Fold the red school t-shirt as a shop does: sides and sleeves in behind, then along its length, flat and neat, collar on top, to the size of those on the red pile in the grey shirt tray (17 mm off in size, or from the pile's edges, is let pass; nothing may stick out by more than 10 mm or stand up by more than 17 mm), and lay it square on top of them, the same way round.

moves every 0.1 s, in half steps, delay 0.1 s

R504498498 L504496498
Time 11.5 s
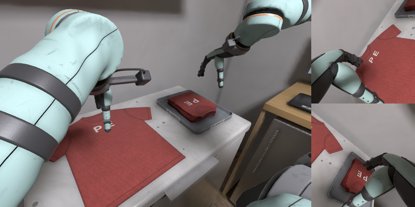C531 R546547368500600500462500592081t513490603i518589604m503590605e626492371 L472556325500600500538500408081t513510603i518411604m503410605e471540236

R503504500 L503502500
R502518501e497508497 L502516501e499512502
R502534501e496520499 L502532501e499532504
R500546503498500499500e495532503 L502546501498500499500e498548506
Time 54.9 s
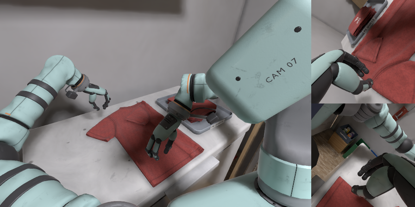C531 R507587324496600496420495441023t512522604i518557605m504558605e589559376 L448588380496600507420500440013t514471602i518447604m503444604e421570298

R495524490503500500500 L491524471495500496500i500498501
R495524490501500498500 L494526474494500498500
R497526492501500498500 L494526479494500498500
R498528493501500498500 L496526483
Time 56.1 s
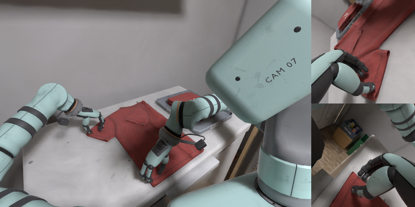C531 R504607321500600499419499441023t512522604i518557605m504558605e583569375 L444607369500600501420501440024t513479604i518442606m503442605e417578286

hold
R501498498
hold
L503498500
R503500500
R503502500 L503500497
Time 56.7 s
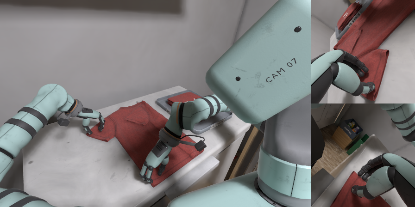C531 R504607321500600499419499441023t512522604i518557605m504558605e583570375 L444607369500600501420500440024t513479604i518442606m503442605e417578286

R501502498
R503502497 L501498498
R503502497 L503498500
hold
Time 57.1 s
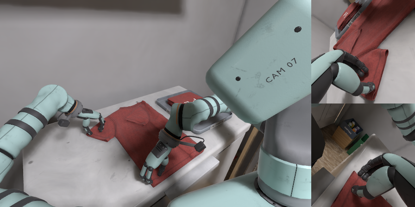C531 R504608321500600499419499441023t512522604i518557605m504558605e583570375 L444608369500600501420500440024t513479604i518442606m503442605e417578286

R503502500 L504498498
R503504500 L503500497
R501502498
R501502498
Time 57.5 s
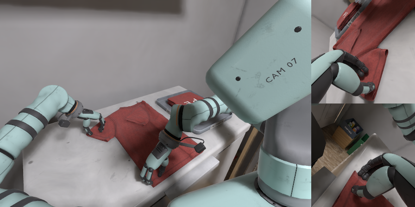C531 R504609321499600499419499441023t512522604i518557605m504558605e583571375 L444608369500600500420500440024t513479604i518442606m503442605e417578286

Rt500499500 L503498500
R504502498 L503500500
hold
L501498498
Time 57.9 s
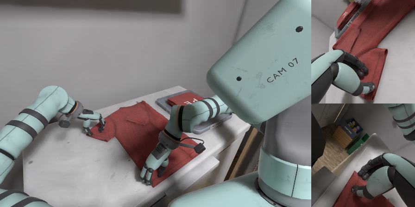C531 R504610321499600499419499441023t512522604i518557605m504558605e583571375 L444609369500600501420500440024t513479604i518442606m503442605e417578286

hold
Rt501499501
hold
Rt501498501
R501502498
R501502498500500500500 L503498500
Rt501503500i500498500m500499500 L503500500t500496499i500503499m500501499
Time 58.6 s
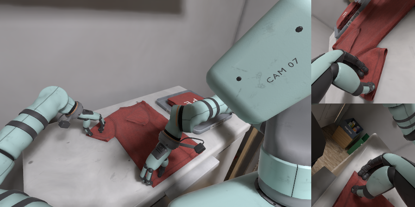C531 R504610321500600499419499441024t513521605i518557605m504558605e583571375 L444609369500600501420500440024t513479604i518442606m503442605e417579286

R506502500t501509498i500494499m500497499 Lt501491498i500506498m500503499
Rt502519494i500488496m500494498 L506498500t502483495i500511497m500506498
R504502501t503527489i499483494m500491497 L507498501t503475490i499516494m500509497
R504500501t504529485i499481492m500489496 Lt504471485i499519492m501511496
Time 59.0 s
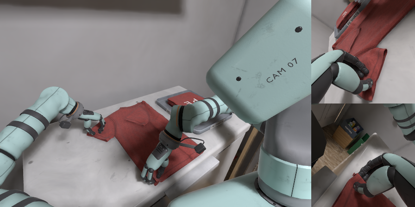C531 R505610321500600499419499441002t514535601i518548603m504552603e584571376 L444610370500600500420500440001t514464600i517453602m503448603e417579286

R507498501m500491497 L504498501t503479488i499515493m501509496
R507500501t504523487i499482492m500492497 L504498501t503483491i500515493m500506498
R506502500i499481491m500492497 L507498501i500517493m500505499
R504504501t503524486i499480491m500491497 Lt503485491m500505499
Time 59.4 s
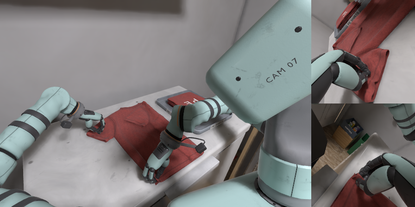C531 R505610322499600499419499441000t515537601i519548604m503548603e585572376 L445610370500600501420501440000t513455597i519455602m504455601e417579287

R501498498t503525485i497480490 Lt500514507i499494503m500495504
R501498498i498479490m501493497 Lt501511506i501496502m500495503
Rt504525485i499478489m501493497 Lt502496500i501507498m500500501
Lt504479489i500517492m500508497
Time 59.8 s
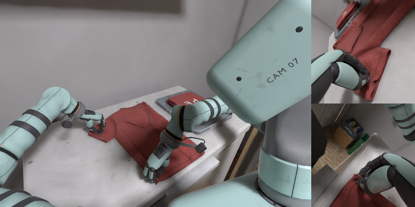C531 R505610322500600499419499441000t513538601i517549604m503546603e585572376 L445610370500600501420501440000t512463602i517452604m504452604e417579287

Rt504526485i499477489m501492497 Lt505472483i499520490m500511495
hold
Rt503522488i499480491m501493497 Lt505482489i501516492m501505497
Rt502518491i499483493m500495498 Lt501513505i500497502m500496503
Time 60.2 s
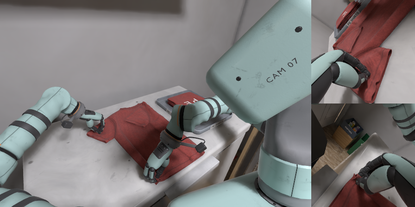C531 R505610322500600499419499441000t514538602i518548605m504546603e585572376 L445610370500600501420500440000t512455600i518456603m502457603e417579287

Rt501513495i499486495m500496499 L501496498i500496502
Rt501510496i500489496m500498499 Lm500496502
Rt501507498i501491497m500499500 Li499498501m501498501
Rt501506498 Lm501498500
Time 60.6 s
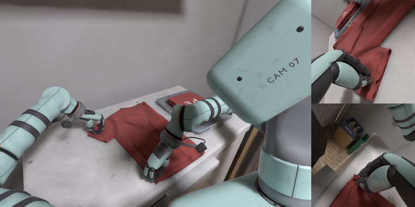C531 R505610322500600499419499441000t513537603i517548605m503545604e585571376 L445610370500600501420500440001t512467604i518453605m503453605e417579287

Rt500503499i500494498m501500500 L501492498t500503500
Rt500501500i500495499 L501486498t500505500i500496500m501496500
Rt500500501i500496499m500501501 L501484498t500505500m500496500
Rt500499501i500497499 L500484497503500497500t500503500
L498488496t500503500i500497500m500497500
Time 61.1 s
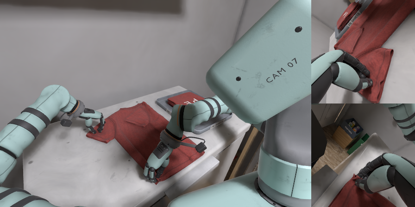C531 R505610322500600499419499441000t513536603i518548606m504546605e585571376 L445607370500600501420501440010t512472604i517450605m504450605e417578287

L498492496501500496500t500503500i500497500m500497500
Rt500499500 L500496497t500503500i500497500m500497500
L501498496t500503500i500497500m500497500
Rt500498500 L501496496t501504500i500497500m500497500
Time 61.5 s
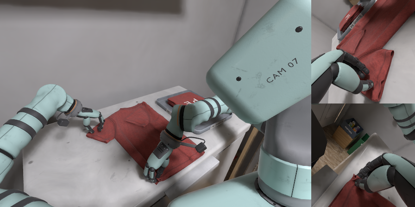C531 R505610322500600499419499441000t513535604i518548605m503546605e585571376 L444607369503600502420503440016t512475604i517446605m504446605e417578286

Ri500498500 L500496497i500497500m500497500
L500496497t500504500i500496500m500496500
Ri500499500 L500496497t500503500
L500498497t500504500i500496500m500496500
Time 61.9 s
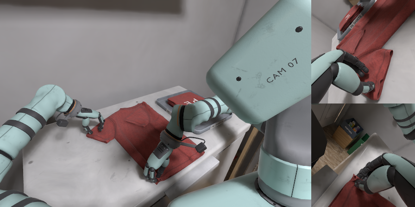C531 R505610322500600499419499441000t513534603i518547605m503546605e585571376 L444607369503600502420503440023t513478604i517443605m504443605e417578285

L500498497
L500500497
L501502498
L501504498
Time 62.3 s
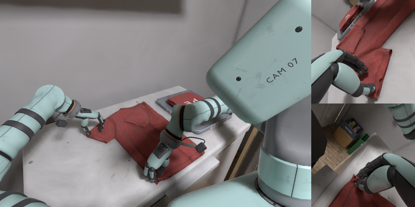C531 R505610322500600499419499441000t513534604i518547605m503546605e585571376 L443607369503600502420503440030t513482604i518439605m504439605e417578285

L503506500
Rt499499501
hold
L503496497
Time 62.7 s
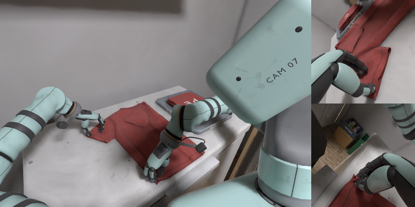C531 R505610322500600499419499441000t513534604i518547605m503546605e585571376 L443609369503600502420503440030t513482604i518439605m504439605e417579285

hold
hold
L501500498
hold
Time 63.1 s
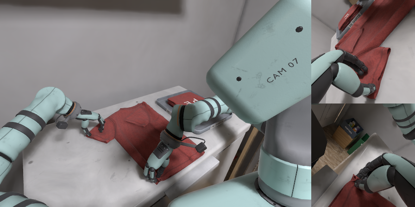C531 R505610322500600499419499441000t513534604i518547605m503546605e585571376 L443609369503600502420503440030t513482604i518439605m504439605e417579285

L503500500
L503500500
hold
L501500498
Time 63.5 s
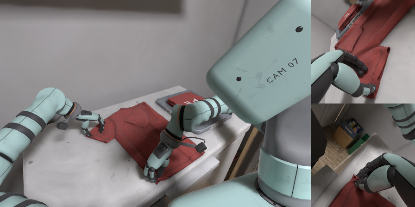C531 R505610322500600499419499441000t513534604i518547605m503546605e585571376 L443609369503600502420503440030t513482604i518439605m504439605e417579285

hold
Rt500499500 L503500500
L503502500
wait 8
L503502500t500499501
hold
hold
L501504498
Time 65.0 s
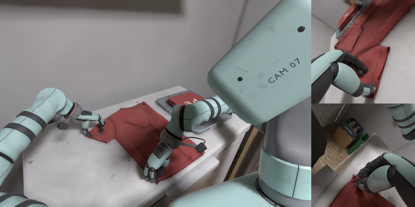C531 R505610322500600499419499441000t513534604i518547605m503546605e585571376 L443609369503600502420503440030t513482605i518439605m504439605e417579285

hold
Rt500503499i500497499m500499500
Rt501515495i499489496m501496498
Rt503526487i498481491m501491496 L503502500
Rt505533480i498476487m501489494 Lt500500499
R503502500t505533479i498476486 Lt500498499i500502500m500502500
Rm500489494 L503502500
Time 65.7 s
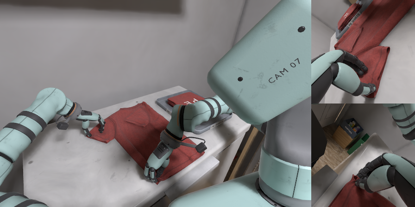C531 R505610322500600499419499441000t513536603i518546605m504545604e585571376 L443609369503600502420503440030t513482605i518439605m504439605e417579285

Lt501492499i500504499m500501500
R501504498 L504502501t502481495i500511497m500504498
Lt503471489i500518494m500508497
R503502500i498476486 L504500501t504468485i499521492m500511496
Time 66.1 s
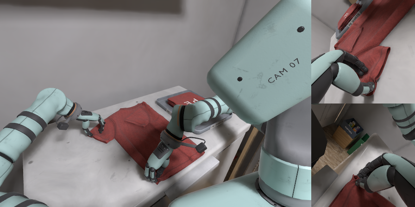C531 R505610322499600499419499441000t513536603i518546605m505545604e585572376 L444610369503600502420503440020t513475603i517444604m504441605e417580285

L504498501m500510497
L506498500t503481490i499515494
L506500500t504480489i501517493m500505499
L504500501i501518493
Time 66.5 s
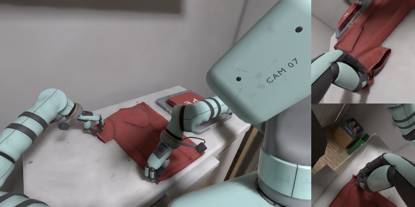C531 R505610322500600499419499441000t513536603i518546605m505545604e585571376 L444610369503600502420503440000t513462600i515450603m504452601e417580285

L504502501t503479488i500519492m500505499
L504502501t502482490i494514494m500505499
R501504498 Li495514494m500506499
L504502501t505482490i499517492
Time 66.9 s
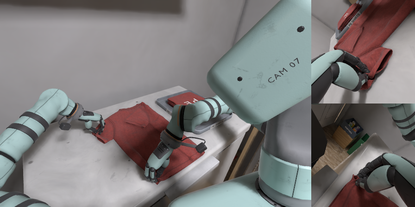C531 R505610322499600499419499441000t513536603i518546605m505545604e585572376 L445610370503600502420504440000t511458599i519453603m503452602e417580286

Lt505480488i496518491m501508497
L503502500t505478487m501508497
R503502500 Li498519491
L503502500i498519490m501509496
Lt507478486m501510496
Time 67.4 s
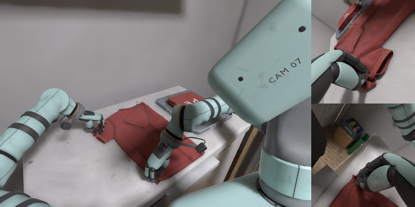C531 R505610322499600499419499441000t513536603i518546605m505545604e585572376 L445610370503600502420504440000t510458600i518454604m503452603e417580286

Li498520490
hold
R501504498 Lt507477486
Li498520489
Lm502510495
Lt507476485i498521489
R503502500 Lm501511495
hold
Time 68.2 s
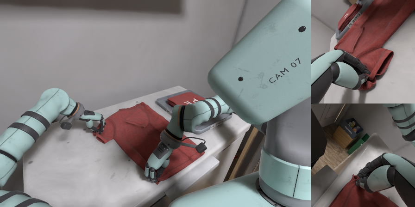C531 R505610322499600499419499441000t513536603i518546605m505545604e585572376 L445610370503600502420504440000t511458600i519454604m504452604e417580286

hold
hold
R503500500499500502500 L502498501500500503500i498522488
R503496500 L505492504499500504500
R504492501499500504500 L509484505499500504500
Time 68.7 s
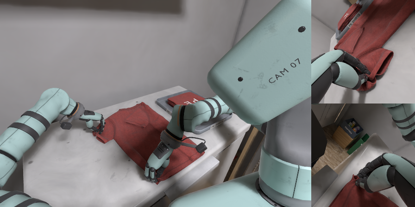C531 R505610322499600499419498441000t513536603i518546605m505545604e585572376 L445610370502600502420503440000t510458600i518454605m502452604e417580287

R506488502498500506500 L512476505498500506500
R509484502496500505500 L515468505496500507500
R509484502495500506500 L519464508496500507500
R510484503495500509500 L521464513498500509500
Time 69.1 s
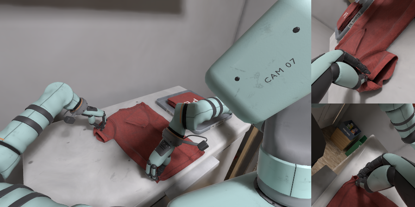C531 R506607323496600496420494441000t513536603i518546605m505545604e588573376 L448605372497600500420498440000t510458600i518454605m502452604e418576291

R510486503495500509500 L522466514497500510500
R512488505495500509500 L525464516497500510500
R510490506492500509500 L528464516498500509500
R510490506492500509500 L530464517499500510500
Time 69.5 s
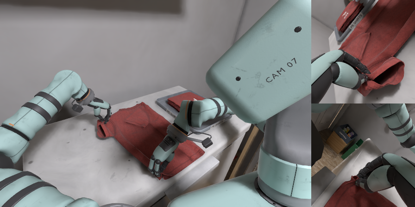C531 R508605323490599493420487441000t513536603i518546605m505545604e592575377 L451598375491600497420491441000t510458600i518454605m502452604e420573296

R512492505494500510500 L531466519499500510500
R513492506494500510500 L533472520497500510500
R513492506492500509500 L534478521498498512500
R513494506491498511500 L534480521498498512500
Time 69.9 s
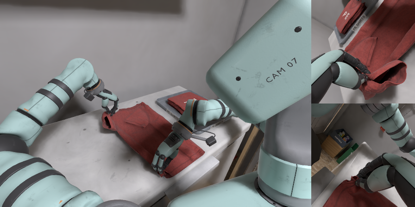C531 R509604325482598487421478442000t513536603i518546605m505545604e599579377 L457592379484599495421484441000t510458600i518454605m502452604e424568304

R513496506488498514500 L534482519497500513500
R515494507490500515500 L536486520497498516500
R515496507491500513500 L536488523497498516500
R513498506492500512500 L531490519497500513500
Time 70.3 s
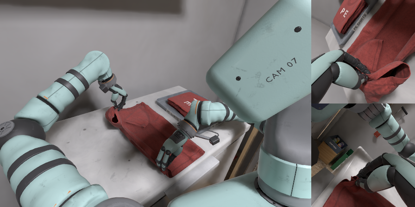C531 R512603327473594480424466444000t513536603i518546605m505545604e606585375 L464589384474596493424475440000t510458600i518454605m502452604e430564312

R512498505491500511500 L527492515498500512500
R507498504494500508500 L521496510499498507500
R504496501496500505500 L515496507500498506500
R503498500
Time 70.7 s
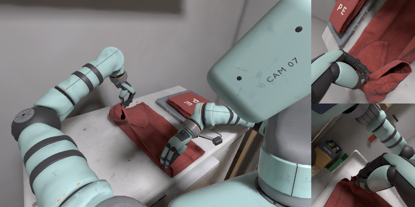C531 R514602328466590474427457446000t513536603i518546605m505545604e611591373 L470587388466593490427467440000t510457600i518454605m502452604e435561319

hold
hold
hold
hold
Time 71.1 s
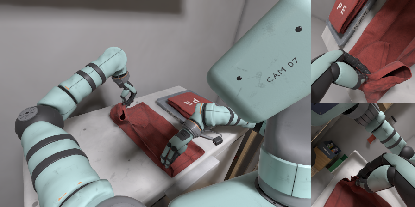C531 R514602328465590474428456446000t513536603i518546605m505545604e612592373 L470587389464593491427466440000t510457600i518454605m502452604e436560319

hold
R500496497 L500498497
hold
R500498497
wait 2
R501498498500500503500 L504498501499500502500
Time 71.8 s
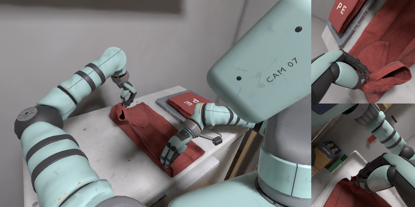C531 R514602328465590474428456446000t513536603i518546605m505545604e612592373 L470588389465593491427466440000t510457600i518454605m502452604e436561319

R503498500499500504500 L506498505497500503500
R504496501496502505500 L509498508498500506500
R507496501496502505500 L512500510498498506500
R507498501496500507500 L514502514496498507500
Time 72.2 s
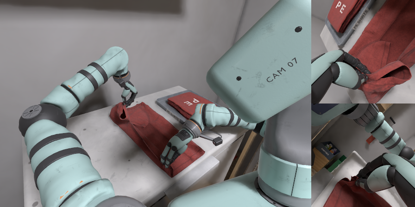C531 R514602329463589473429454447000t513536603i518546605m505545604e613593372 L471588390462592489428464441000t510457600i518454605m502452604e438560321

R506498502495500509500 L517504514498500509500
R507498504494500508500 L517506514498498509500
R507498504495500506500 L517506514498498509500
R507498501496500507500 L518508516498498509500
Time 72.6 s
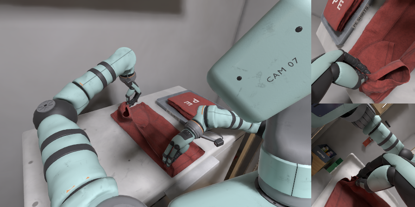C531 R515602330458585469431447450000t513536603i518546605m505545604e617598370 L475589394457589486432457441000t510457600i518454605m502452604e445559327

R507498501496500507500 L520510514498498509500
R506500502495500506500 L520512514498498509500
R506502502495500506500 L520512514498500512500
R506502502495500509500 L521516513498500512500t507476484m502512494
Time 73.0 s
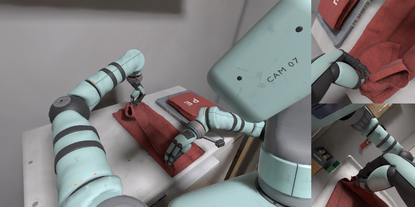C531 R517603330453582466434442451000t513536603i518546605m505545604e620602367 L478592398451586483436452441000t510457600i518454605m502452604e451559331

R509502502494500508500 L519518511498498509500
R507504501495500506500 L519518511498498509500
R504504501496500505500 L518518510498498509500m503511495
R504502501497500503500 L513514506499498507500
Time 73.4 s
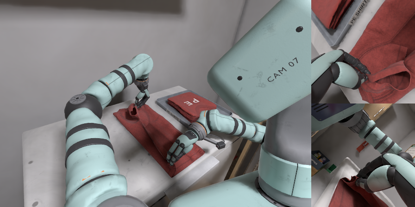C531 R518603331450578463437437454000t513536603i518546605m505545604e622606365 L482596401446582481439446441000t510457600i518454605m501453604e456560334

R503500500497500503500 L510508503
L504502501502500501500
hold
hold
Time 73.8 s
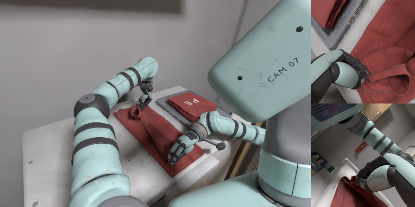C531 R518604332448576462439435455000t513536603i518546605m505545604e623608363 L484599402443580480442444441000t510457600i518454605m502452604e460561336

Lm502512494
hold
hold
R501498498 L501498498499500502500
R501500498 L501502498499500504500
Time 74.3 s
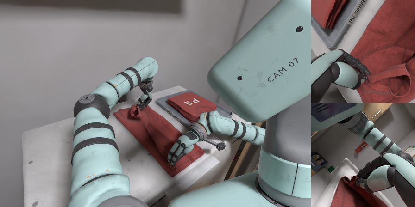C531 R518604332448576462439435455000t513536603i518546605m505545604e623608363 L484599402443580480442444441000t510457600i518454605m500453604e460561336

R501502498 L504504498498498506500
R501504498 L506506500498498506500
R501504498 L506508500499498507500i498523488
R500502497 L503508500498498509500
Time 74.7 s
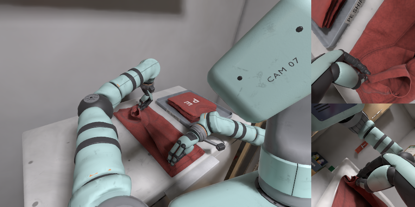C531 R519605332448576462439435455000t513536603i518546605m505545604e623609363 L485601403440577478445440442000t510457600i518454605m500453604e463561337

R500502497501500498500 L503506500498498509500
R501504498 L506506500499500507500t508475484i498523487
L503506500498500506500
R501500498 L501504498499498504500
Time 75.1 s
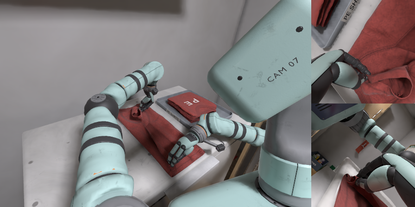C531 R519607332448577462438436455000t513536603i518546605m505545604e624609362 L486603403435573476449436442000t510457600i518454605m500453604e467562338

hold
L501498496500500500500
hold
L500496497
hold
Rt505532480
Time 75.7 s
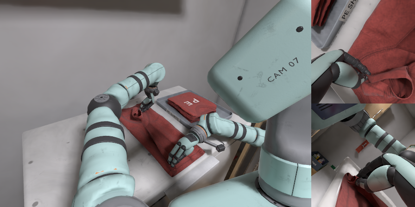C531 R519607332448577462438436455000t513536603i518546605m505545604e624609362 L486603404435572475451435442000t510457600i518454605m500453605e467562339

Rt503524487i498482491m499492496 Lt506483490i498518491m504509495
Rt501508497i499493497m499499499 L500496497t504499500i499506498m503503499
R501496498t500494501i499503500m498505501 L501494498t503513504i499497500m502497500
Rt500494501m499504501 Lt503514504m501498500
R501496498t500488501i499507500m499508501 Lt504520504i499492500m501495500
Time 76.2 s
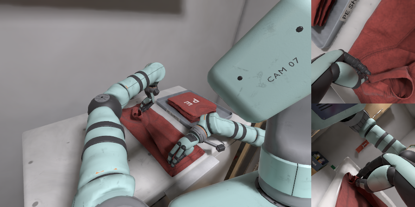C531 R519607332448577462438436455000t513534604i518547605m504547605e624609362 L486603404435572475451435442000t510462602i518453605m503451605e468562339

Rt500494501i500503500m500503500 L501496498t503512502i500496500m501498500
R501496498t500493500i500506500m500506500 L501494498t500508500i500494500m500495500
Rt500498500i501502500m500502500 L503494497t499501500i500498500m500498500
R501494498t500495500i500506500m500506500 Lt499503500i500495500m500495500
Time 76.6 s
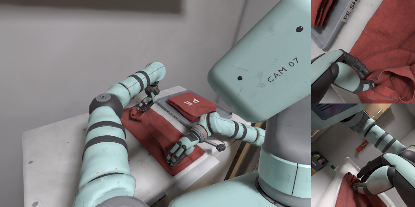C531 R520606332448577462438436455015t513526605i517553605m503553605e624609362 L486603404435572475451435442017t513477605i518447605m503447605e468562339

Rt500496500i500504500m500504500 L501494498m500496500
R502496501 L503494500
R506498502503500500500 L507496501
R509496505 L512496505503500500500
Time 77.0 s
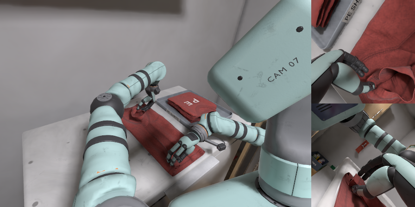C531 R520606333448577462438436455023t513522604i517557605m503557605e625609362 L487602404435572475451435442023t513479605i518443605m503443605e469561339

R510496506503500497500 L513496509504500498500
R512496508 L516494509504502498500
R515494507503498497500 L518494510504502498500
R516492509504498495500 L518492510504502498500
